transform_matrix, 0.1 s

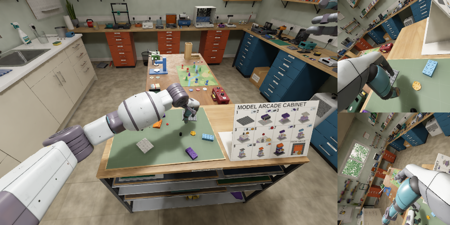R 519 -417 617, 72 69 -12, 61 -70 -38, 119, tips 21 -14 152, 30 130 154, 6 130 155. L 692 -173 97, 4 2 -100, -68 74 -1, 27, tips 21 -25 153, 22 -90 155, 9 -54 93. Camera 140 -6 670, 72 -5 -69, -7 -100 0
right matrix: 0.344 0.607 0.717 0.519 -0.200 -0.698 0.687 -0.417 0.917 -0.380 -0.118 0.617; gripper: 0.119; thumb: 0.021 -0.014 0.152; index: 0.030 0.130 0.154; middle: 0.006 0.130 0.155
left matrix: -0.734 -0.677 0.042 0.692 -0.677 0.736 0.021 -0.173 -0.045 -0.013 -0.999 0.097; gripper: 0.027; thumb: 0.021 -0.025 0.153; index: 0.022 -0.090 0.155; middle: 0.009 -0.054 0.093

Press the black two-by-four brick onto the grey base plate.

right matrix: 0.344 0.607 0.716 0.519 -0.200 -0.698 0.688 -0.417 0.917 -0.380 -0.118 0.617
left matrix: -0.857 -0.501 0.121 0.722 -0.499 0.865 0.041 -0.176 -0.126 -0.025 -0.992 0.094; index: 0.022 -0.091 0.155
